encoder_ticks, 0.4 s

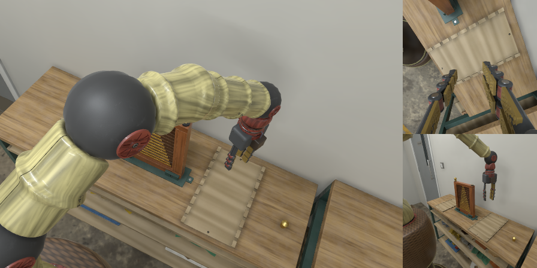R joints 25 16 27 83 0 53 88, 582 -260 274, 0 1 -100, 91 -41 0, 46. Torso joints 249. Base. Camera 72 -278 1103, 54 15 -83, 42 -90 12
2338,2235,2360,2988,2053,2656,3053,46,249,0,0,2048

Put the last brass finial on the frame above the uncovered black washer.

2411,2338,2369,2918,2056,2611,2884,46,249,0,0,2048
